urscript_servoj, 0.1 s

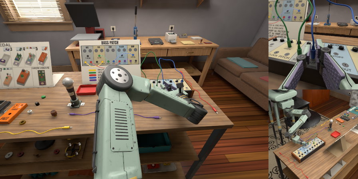R joints -11 111 114 112 155 104 -121, 817 -221 937, 96 26 -7, 26 -96 0, 10. Torso joints 591. Base. Head -4 36. Camera 242 -6 1337, 81 -6 -59, -7 -100 0
servoj([-0.1944, 1.9300, 1.9887, 1.9597, 2.7025, 1.8208, -2.1191])
rq_move(234)
set_torso([0.591])
set_base([0.000, 0.000, 0.0000])
set_head([-0.0697, 0.6280])

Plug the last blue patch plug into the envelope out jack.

servoj([-0.1874, 1.9296, 2.0053, 1.9567, 2.6864, 1.8064, -2.1325])
rq_move(255)
set_base([0.000, 0.000, 0.0004])
